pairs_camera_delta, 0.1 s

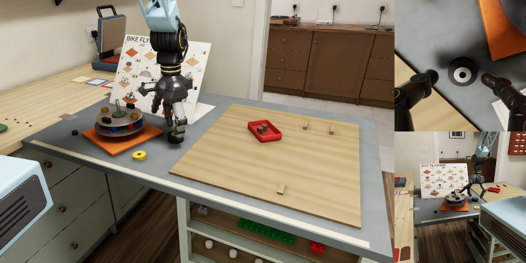R -74 -16 916, 2 88 48, -39 -44 81, 69, tips 0 -47 176, 30 125 157, 0 44 178, -30 125 157. Camera 474, -2 -88 -48

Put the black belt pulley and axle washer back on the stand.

position x=+0 y=-1 z=+5 rotation rx=+0.0 ry=-0.4 rz=-0.2 grip=-1 thumb thumb_x=+0 thumb_y=+0 thumb_z=+0 index index_x=+0 index_y=+0 index_z=+0 middle middle_x=+0 middle_y=-1 middle_z=+0 ring ring_x=+0 ring_y=+0 ring_z=+0
